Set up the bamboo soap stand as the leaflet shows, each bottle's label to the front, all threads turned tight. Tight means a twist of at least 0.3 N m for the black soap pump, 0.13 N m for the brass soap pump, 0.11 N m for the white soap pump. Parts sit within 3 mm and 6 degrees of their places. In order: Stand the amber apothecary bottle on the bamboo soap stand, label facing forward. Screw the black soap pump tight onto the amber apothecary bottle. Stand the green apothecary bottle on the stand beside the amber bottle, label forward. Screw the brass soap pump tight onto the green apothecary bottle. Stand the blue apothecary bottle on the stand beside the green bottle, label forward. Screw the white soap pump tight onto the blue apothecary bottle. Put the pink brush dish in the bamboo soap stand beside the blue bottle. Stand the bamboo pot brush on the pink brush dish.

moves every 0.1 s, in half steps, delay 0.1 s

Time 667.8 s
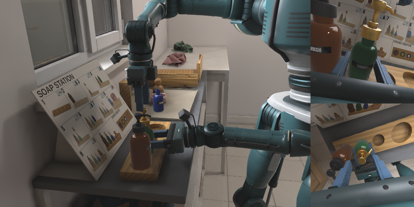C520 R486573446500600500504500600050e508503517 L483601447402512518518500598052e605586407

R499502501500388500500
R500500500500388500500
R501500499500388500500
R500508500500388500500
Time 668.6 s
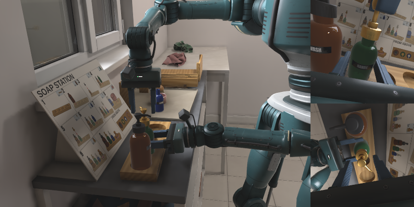C520 R486580446500600500401500490050e508510517 L483601447402512518518500598052e605586407

R501546501500402500500e500518494
R501532501500430500460
R501514499500468500460
R500504500500492500460
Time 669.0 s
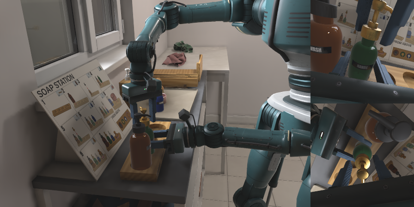C520 R486587446500600500419500442041e508513516 L483601447402512518518500598052e606586407

R500500500500500500460
hold
R500500500
R500500500500516500500
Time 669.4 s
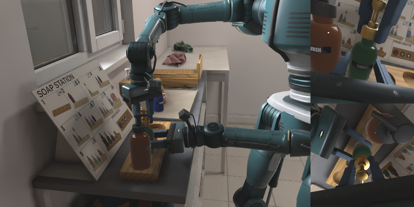C520 R486587446500600500419500442031e508513516 L483601447402512518518500598052e606586407

R500500500500544500500
R500500500500570500500
R500500500500590500500
R500500500500600500500
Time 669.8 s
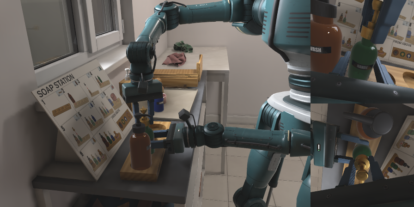C520 R486587446500600500401500487031e508513516 L483601447402512518518500598052e605586407

R500500500500602500500
R499500501499602501500
R499500501499604501500e499492499
R497500500500604500500
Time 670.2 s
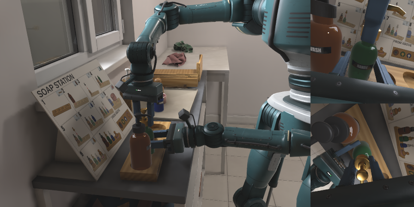C520 R487587446500600500420500560031e508513516 L483601447402512518518500598052e605586407

R497500500500604500500
R497500500499604501500
R499500501499604501500
R496500501500602500500
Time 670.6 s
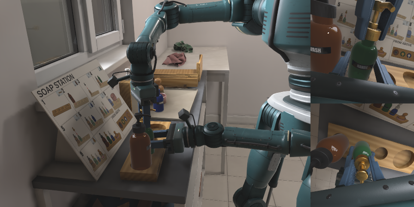C520 R487588446500600500487500599031e508513515 L483601447402512518518501598052e605586407

R496500501500602500500
R497500503499604501500e499492499
R497500503499606501500
R497502503500602500500
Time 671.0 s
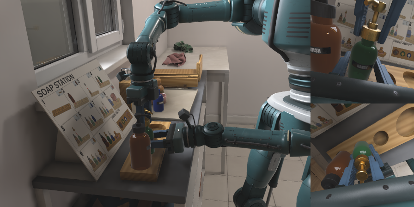C520 R487588446501600500560500580031e508512515 L483601447402512518518501598052e605586407

R497502503501604501500
R497502503501596501500
R497500503500582500500
R499500504500556500500
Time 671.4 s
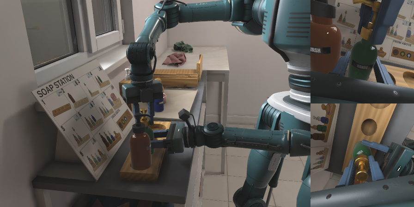C520 R486588445501600500598499521031e508512515 L483601447402512518518501598052e605586407

R499500504501526501500
hold
hold
R497500503501498501519
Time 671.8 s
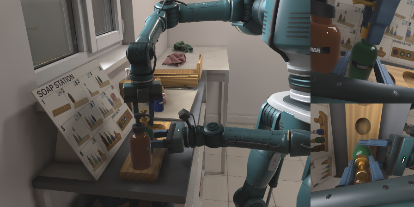C520 R486588446501600500600499509031e508512515 L483601447402512518518501598052e605586407

hold
hold
hold
R501496499500494500500
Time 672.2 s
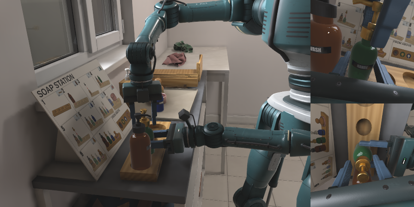C520 R486588446500600500600500510050e508512515 L483601447402512518518500598052e606586407

R501472499500464500500
R500446500500428500500
R499436501500404500500
R500442500500394500500
